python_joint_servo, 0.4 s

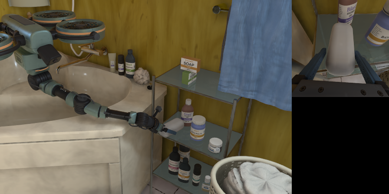R joints -12 79 -88 32 131 -52 111, 565 472 29, -3 80 -60, 100 4 0, 80. Torso joints 153. Camera 1425 -414 884, -67 57 -47, 64 77 1
arm.servo_j([-0.217, 1.371, -1.533, 0.553, 2.285, -0.904, 1.941])
arm.gripper.move(0.080)
torso.move(0.153)

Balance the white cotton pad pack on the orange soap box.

arm.servo_j([-0.223, 1.371, -1.530, 0.539, 2.287, -0.909, 1.935])
arm.gripper.move(0.075)
